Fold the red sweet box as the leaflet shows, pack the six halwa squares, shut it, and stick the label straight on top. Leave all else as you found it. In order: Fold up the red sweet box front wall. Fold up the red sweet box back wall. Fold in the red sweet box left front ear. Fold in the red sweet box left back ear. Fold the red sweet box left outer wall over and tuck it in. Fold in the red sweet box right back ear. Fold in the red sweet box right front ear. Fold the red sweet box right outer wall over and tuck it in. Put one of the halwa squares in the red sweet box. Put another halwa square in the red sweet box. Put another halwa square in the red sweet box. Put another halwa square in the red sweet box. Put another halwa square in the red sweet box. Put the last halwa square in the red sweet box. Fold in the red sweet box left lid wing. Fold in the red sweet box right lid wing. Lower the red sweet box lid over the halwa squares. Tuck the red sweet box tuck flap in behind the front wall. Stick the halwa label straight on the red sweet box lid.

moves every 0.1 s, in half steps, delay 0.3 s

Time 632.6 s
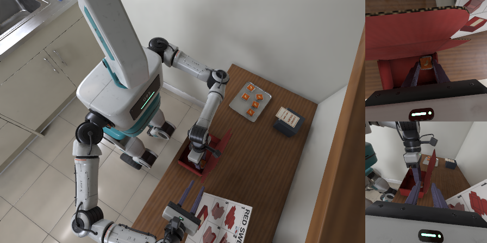C566 R531702266546542578587497450036e429692234 L538731294515597479451489414044e553677378

L502498501
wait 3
L500544496
L501582494
L499578497
L498552499498502499506
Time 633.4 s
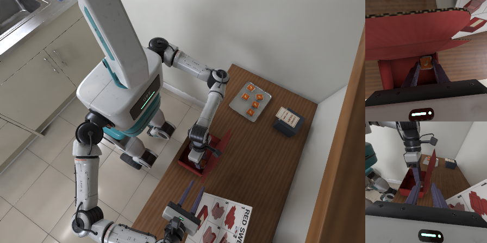C566 R531702266546542578587497450036e429692234 L539730294515596479451489414044e553677378

L500526500
L500508500500500500500
hold
L500492500
L500460500
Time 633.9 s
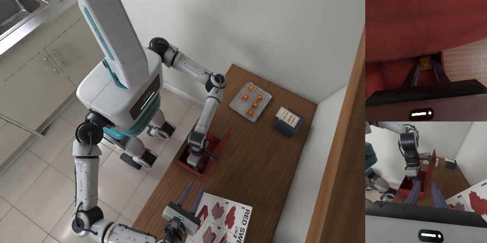C566 R531702266546542578587497450036e429692234 L539747293515596478450488414044e552684379

L498428503500500500507
L483418520
L475426538502496501500
R500500500 L504454568503490499500
L539480591505482499500e527498568
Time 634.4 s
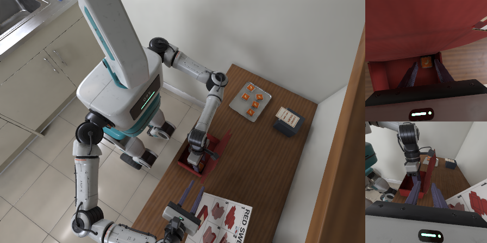C566 R531702266546542578587497450036e429692234 L538738293516596478450489414057e553680378

L559492600507478500500
L562498602507478500500
L562498602507478500500
L563498601507478500500
L563498601505478499500
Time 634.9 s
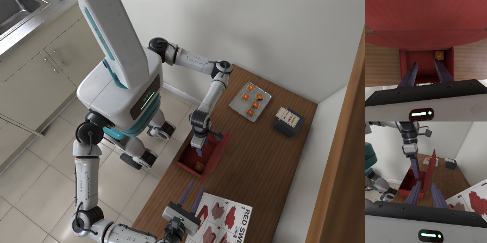C566 R531702266546542578587497450036e429692234 L543727313519597483461491408057e559675392

L563500601508478498500
L568500597508478498500
L574502591505476499500
L585506581504462500500
L595510566503446499500
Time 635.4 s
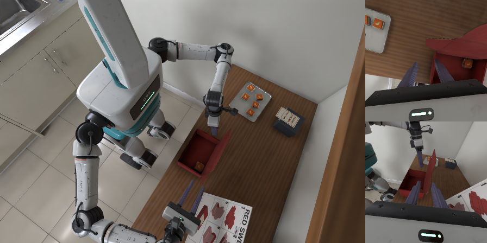C566 R531702266546542578587497450036e429692234 L560726341523597492481497402057e562675418

L605516551503440499500
L607518543503438499500
L610518538501436498500
L610520538501436498500
L611520536501436498500
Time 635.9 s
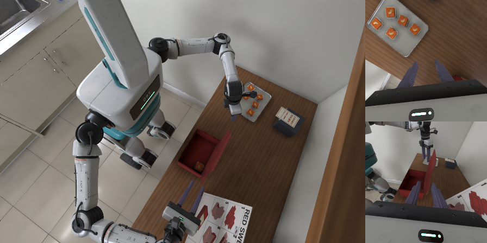C566 R531702266546542578587497450036e429692234 L585728361523597505521500402057e560675431

L603518534500442496500
L563510519500464496500
L520502505
L504498498
hold
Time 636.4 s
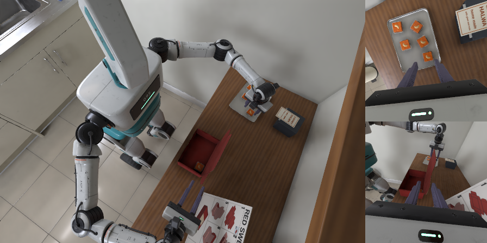C566 R531702266546542578587497450036e429692234 L615734372515597518573501432057e561675421

L502506497
L500534496501502498500
L501562494501504498500
L500560496
L500542500498502499497
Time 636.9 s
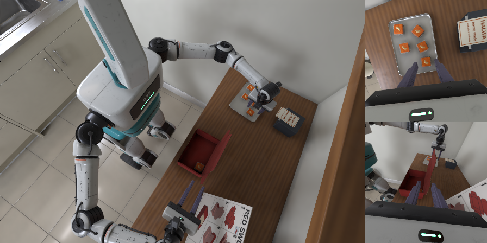C566 R531702266546542578587497450036e429692234 L617735372515597518576500435057e561676419

L500520500
L500506500500500500500
L500500500500500500497
L500500500
L500500500500500500497
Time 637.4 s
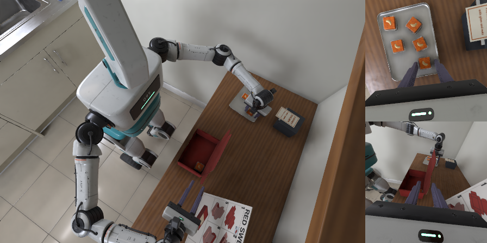C566 R531702266546542578587497450036e429692234 L618747372517597518575499434054e561681420

hold
L500500500500500500497
hold
L500500500500500500497
hold
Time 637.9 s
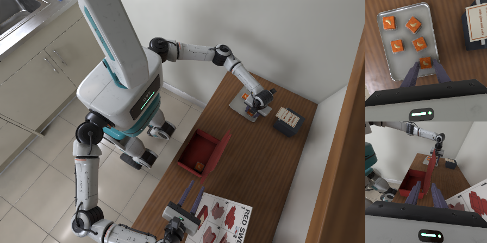C566 R531702266546542578587497450036e429692234 L618747372517597518575499434048e561681419

L500500500500500500497
L500494500
L500468500
L492440498500504500500
L460440485500522500500
L423454473500542500500
